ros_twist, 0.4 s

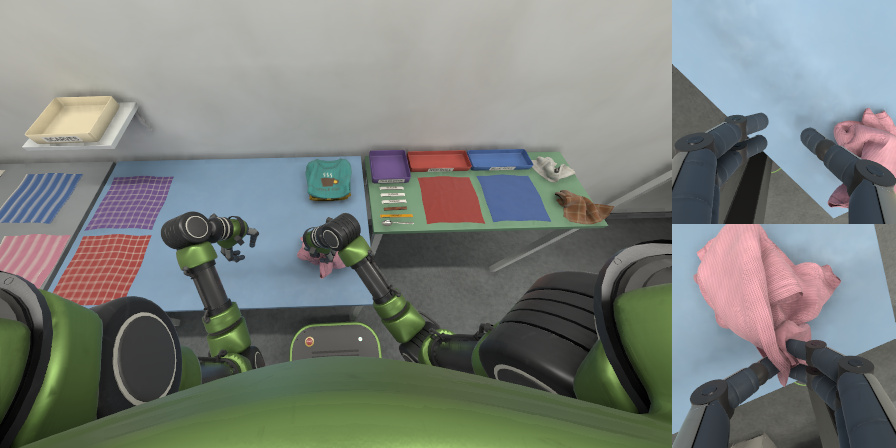R 381 35 901, -1 -2 -100, -39 -92 2, 0, tips 0 -7 142, 12 9 145, -12 8 145. L 394 270 952, -1 2 -100, 70 -72 -2, 30, tips 0 24 146, 12 -23 147, -12 -23 146. Base. Camera 97 -2 1644, 48 -2 -88, -4 -100 0

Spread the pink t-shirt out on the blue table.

right_twist: {linear: {x: 0.013, y: -0.007, z: 0.049}, angular: {x: 0.04, y: -0.07, z: -0.02}}
right_gripper: {position: 0.000}
right_thumb: {thumb_x: 0.000, thumb_y: 0.000, thumb_z: 0.000}
right_index: {index_x: 0.000, index_y: 0.000, index_z: 0.000}
right_middle: {middle_x: 0.000, middle_y: 0.000, middle_z: 0.000}
left_twist: {linear: {x: 0.015, y: -0.009, z: 0.006}, angular: {x: -0.14, y: -0.01, z: 0.07}}
left_gripper: {position: 0.032}
left_thumb: {thumb_x: 0.000, thumb_y: 0.002, thumb_z: -0.001}
left_index: {index_x: 0.000, index_y: 0.000, index_z: 0.000}
left_middle: {middle_x: 0.000, middle_y: -0.003, middle_z: -0.001}
cmd_vel: {linear: {x: 0.000, y: 0.000}, angular: {z: 0.000}}
